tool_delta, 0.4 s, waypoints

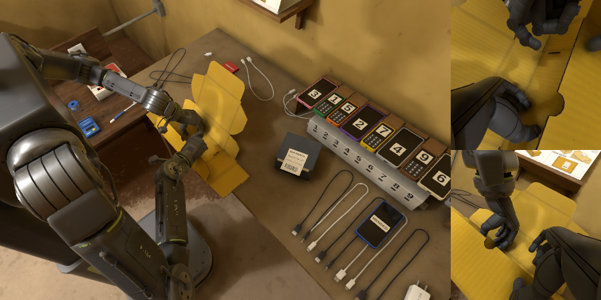R -166 762 507, 3 88 48, 52 -42 74, 29, tips 13 11 91, 13 69 92, 6 36 63, -8 34 56, -18 33 50. L -191 802 599, -9 100 4, -98 -8 -17, 30, tips 13 -18 105, 18 -58 104, 4 -62 105, -10 -61 102, -23 -63 92. Base. Camera 1668, -7 84 54, 100 9 0

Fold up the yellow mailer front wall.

R493511512500500500498t498502499i500500500m500500500r500500500l500500500 L500501514496499500511t500501500i501477501m499501502r500500500l500500500 B500500500
